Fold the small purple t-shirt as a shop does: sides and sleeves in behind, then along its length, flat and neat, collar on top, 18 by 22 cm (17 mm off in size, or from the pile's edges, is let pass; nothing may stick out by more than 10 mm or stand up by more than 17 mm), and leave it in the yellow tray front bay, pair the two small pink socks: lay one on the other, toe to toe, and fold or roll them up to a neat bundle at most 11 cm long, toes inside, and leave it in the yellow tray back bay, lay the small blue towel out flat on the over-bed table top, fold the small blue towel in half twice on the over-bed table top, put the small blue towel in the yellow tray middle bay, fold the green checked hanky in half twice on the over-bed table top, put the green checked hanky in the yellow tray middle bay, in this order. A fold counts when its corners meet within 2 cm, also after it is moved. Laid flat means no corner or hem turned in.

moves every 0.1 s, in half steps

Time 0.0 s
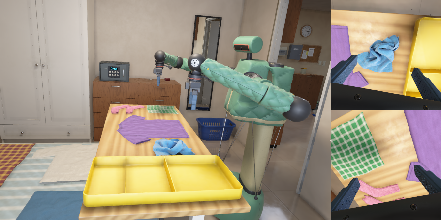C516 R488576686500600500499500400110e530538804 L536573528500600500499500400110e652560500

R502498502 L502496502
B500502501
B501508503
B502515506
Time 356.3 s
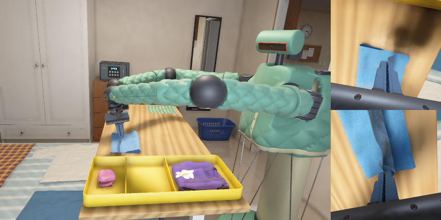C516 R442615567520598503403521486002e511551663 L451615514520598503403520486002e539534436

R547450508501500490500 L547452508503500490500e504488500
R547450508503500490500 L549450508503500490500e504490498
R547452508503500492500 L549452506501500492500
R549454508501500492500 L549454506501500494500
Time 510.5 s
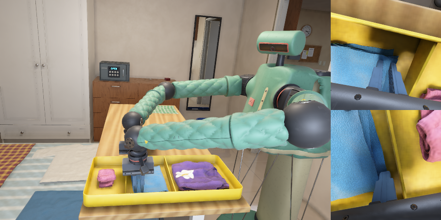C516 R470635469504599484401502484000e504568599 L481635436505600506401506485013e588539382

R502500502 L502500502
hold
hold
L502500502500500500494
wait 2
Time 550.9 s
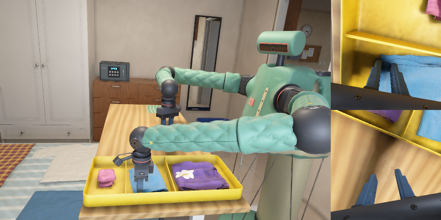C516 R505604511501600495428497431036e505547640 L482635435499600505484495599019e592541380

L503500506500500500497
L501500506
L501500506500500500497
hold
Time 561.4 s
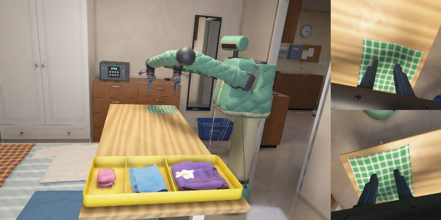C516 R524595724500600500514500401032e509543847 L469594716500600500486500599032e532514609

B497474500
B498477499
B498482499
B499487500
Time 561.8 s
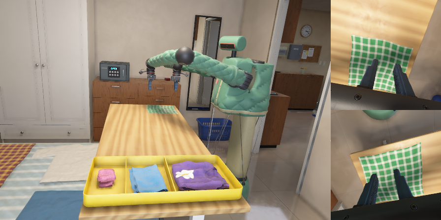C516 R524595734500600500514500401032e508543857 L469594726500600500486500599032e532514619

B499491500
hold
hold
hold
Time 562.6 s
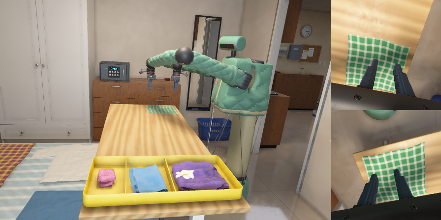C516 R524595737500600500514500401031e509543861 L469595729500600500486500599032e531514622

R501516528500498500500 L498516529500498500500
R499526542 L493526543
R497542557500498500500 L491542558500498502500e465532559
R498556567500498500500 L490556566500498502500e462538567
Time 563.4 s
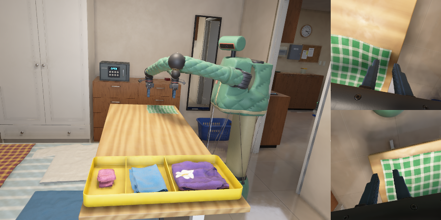C516 R522618758500600500517500401028e522557882 L465618750501600499483501599028e520527641

R502576504 L500574504502498502500e484554520
R502558500 L502560500e488546516
R502538500 L504538500
R504522500 L504522500
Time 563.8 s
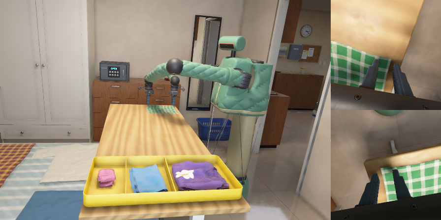C516 R522632758500600500517500401028e523564883 L465632750500600500482500598028e518534643

R504508500
L502500498
hold
hold
hold
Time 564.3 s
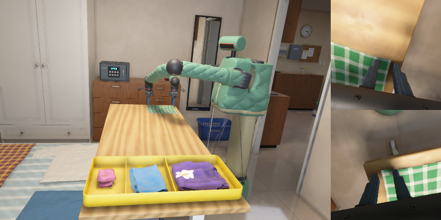C516 R522634759500600500517500401028e523565883 L465634750500600500482500598028e518535643

hold
L502496500
L502496502
R502498498
hold
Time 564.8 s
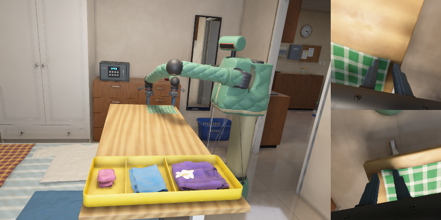C516 R522634759500600500517500401028e523565883 L465633751500600500482500598028e518535644

hold
hold
R501502496 L503502496
R500506496 L503506496
R500508496 L503510496
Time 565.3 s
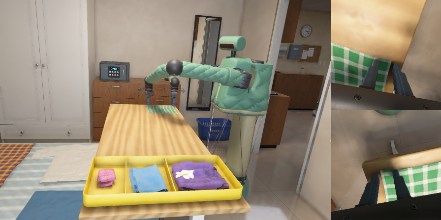C516 R522635758500600500517500401028e523566882 L465635750500600500482500598028e518536643

R502506498 L504508498
R504504498 L502506498
R504502498 L502502500
R502502498
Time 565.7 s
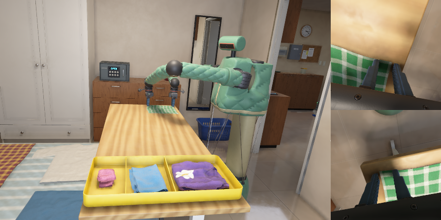C516 R522636758500600500517500401028e522567882 L465637750500600500482500598028e518537643

L502498498
R502500500 L502500498
hold
hold
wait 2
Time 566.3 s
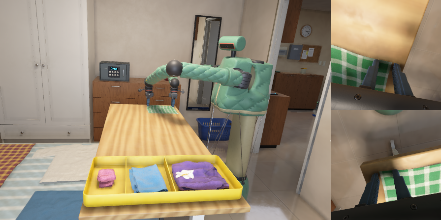C516 R522637758500600500517500401028e523567882 L465637750500600500482500598028e518537644

R504500498500500500497 L504500498500500500497
R503500496
R503500496 L503500496500500500497
R503500496502498500497 L503500494
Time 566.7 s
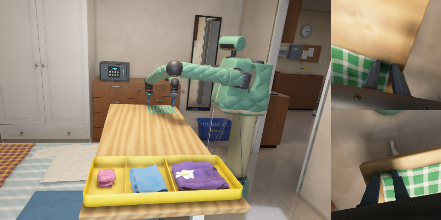C516 R522637758500600500517500401025e522567882 L465637750500600499482501598022e518537643

R503500494 L503500494502500500497
R503500494500500500497 L503500494
R503500494 L503500494500500500497
R503500494500500500497 L503500494
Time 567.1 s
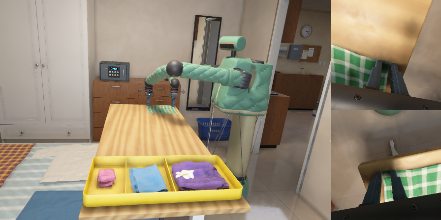C516 R522637757500600500517500402020e522567881 L465637749500600500482500598017e518537642

R503500494 L503500494500500500497
R503500494500500500497 L503500494
R503500494 L503500494500500502497
R503500494502500500497 L503500494
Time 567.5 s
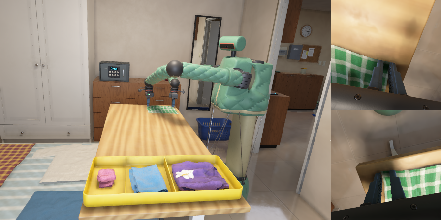C516 R523637756500600499517500402017e521567880 L465637748500600500482500598012e518537641

L503500496500502500497
R502500498500500500497 Le495510511
L502500498500500500497
R504500498500500500497
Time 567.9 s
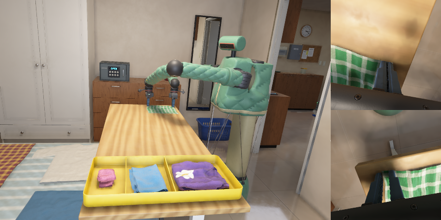C516 R522637755500600500517500402014e521567880 L465637747500600500483500599000e518537641

hold
R502500498500500500497
hold
hold
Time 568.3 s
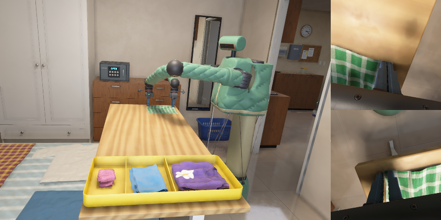C516 R523637755500600500517500402010e521567880 L465637747500600500483500599000e518537641

hold
R502494498500500500536 L504494500500500500540
R504488498 L504488500500500500540
R503486494496500500500 L503484496496500500540
R504488487494500499500 L503486492492500499523
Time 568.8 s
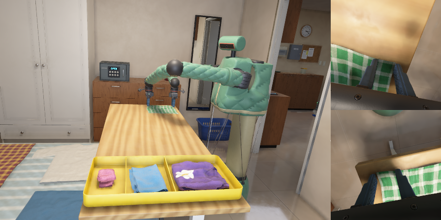C516 R522635755500600498517498402046e521567880 L465635747500600499483501599041e518536641

L503492494494500499500
hold
hold
hold
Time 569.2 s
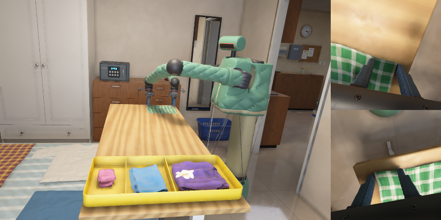C516 R523635754501600497517497402046e521567880 L466635746501600496483504598045e518535642

R500498496504500501494 L504498498504500501494
R497500494506500501500e485492480 L505500495506500501500
R499504492504500501500e488496485 L503502494506500501500e499514494
R501504496e497504492 L501504496
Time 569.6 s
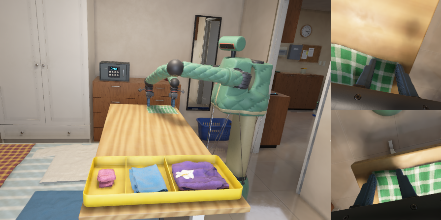C516 R522635753500600500517500401040e519566877 L466636746500600500483500599039e519536640

R502502500e502510498 L502502500
R502504502e502508498 L502504502
R502502500e502508498 L502502500
R504502498e500506498
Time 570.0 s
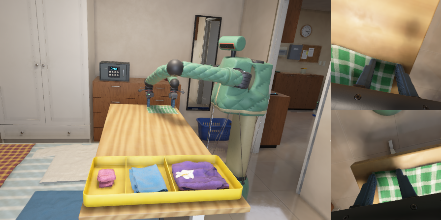C516 R522637753500600500517500401040e519567877 L466637746500600499483501599040e519536640

Re500506498 L501500496
R504502498 L502502498
hold
hold
R502502500500500500497 L502502498500500500497
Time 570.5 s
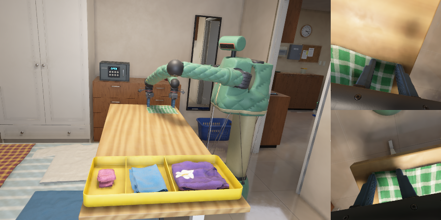C516 R522637753500600500517500401040e519567877 L466637746500600500483500599039e519536640

R502502498
hold
R502502498500500500497 L502500498500500500497
hold
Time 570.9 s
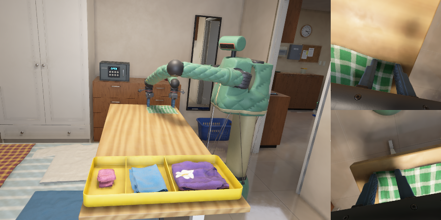C516 R522637753500600500517500401035e519567877 L466637746500600500483500599034e519536640

R502502500500500500497 L504502498498500500497
hold
R504502500500500500497 L502502498500500500497
hold
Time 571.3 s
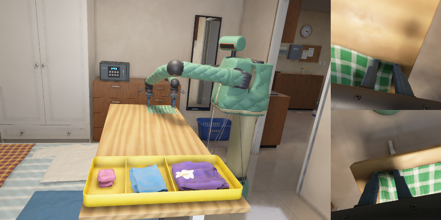C516 R522637753500600499517500401030e519567877 L466637746500600500483500599029e519536640

R504502498502500500497 L504500498500500500497
hold
R502502500500500500497 L502502498500500500497
hold
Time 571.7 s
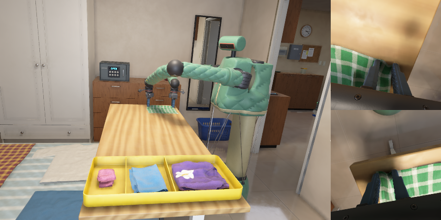C516 R522637753500600500517500402025e519567877 L466637746500600500483500599024e519536640

R502502500500500500497 L502500498500500500497
hold
R502502500502500500497 L502502498500500500497
hold
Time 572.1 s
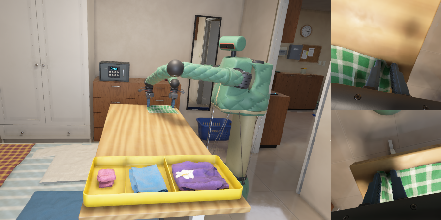C516 R522637753500600500517500402020e519567877 L466637746500600500483500599020e519536640

R504502498500500500497 L504500500498500500497
hold
R502502500500500500497 L502502500500500500497
hold
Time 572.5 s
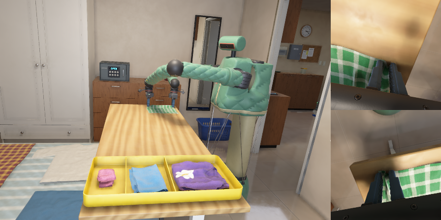C516 R522637753499600500517500402014e519567877 L466637746500600499483501599014e519536640

R504502500502500500497 L501500496500500500497
hold
R502502498500500498497 L502502498500500502497
hold
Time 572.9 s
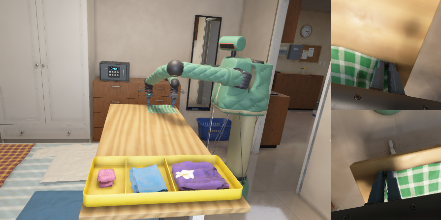C516 R522637753500600500517500402007e519567877 L466637746500600500483500599008e519536640

R504502500500500500497 L504500498500500500497
hold
L502502498500498500497
hold
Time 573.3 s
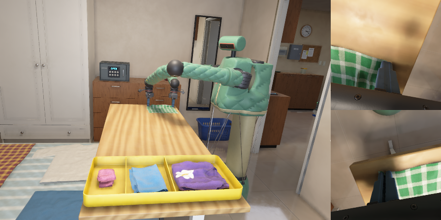C516 R522637753500600500517500402002e519567877 L466637746500600500483500598000e519536640

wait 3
R504502498
L503502496
R504502498
R503502496
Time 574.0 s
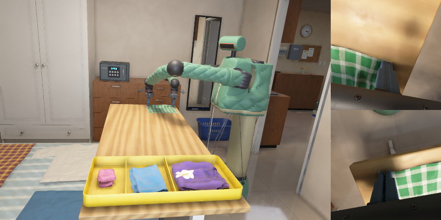C516 R522637753500600500517500402002e519567877 L466637746500600500482500598000e519536640

L501502494
R503502496
R503502496 L503502496
R503502496 L503502496
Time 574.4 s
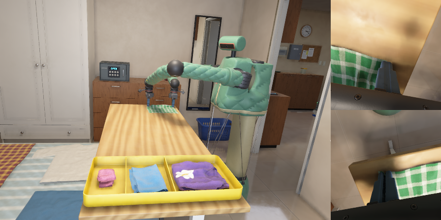C516 R522637752500600500517500402002e518567876 L466637745500600500482500598000e519537639

R503502496
R505502495 L503502496
R505502495 L503502494
R503502496
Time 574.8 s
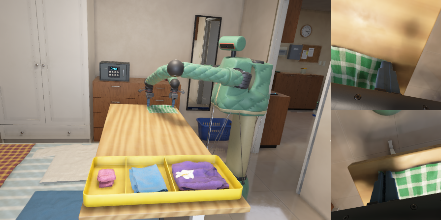C516 R522637752500600500517500402002e518567876 L466637745500600500482500598000e519537639

R503502496
R503502496 L503502496
R503502496
R503502496
R503502496
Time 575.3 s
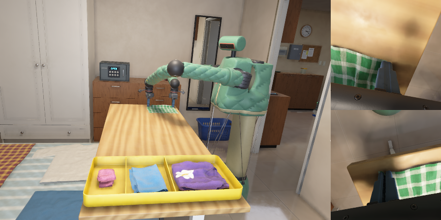C516 R522637751500600500517500402002e518567876 L466637744500600500482500598000e519537638

hold
hold
hold
L501492496500502500540
L501486496500502500540
